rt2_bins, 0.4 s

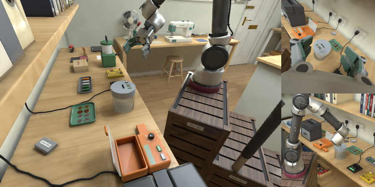R 619 151 267, 7 88 -46, 100 -9 -1, 94. Camera 293 750 480, 35 -75 -56, -89 -45 4

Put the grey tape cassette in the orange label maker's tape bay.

0 155 195 111 130 129 129 41
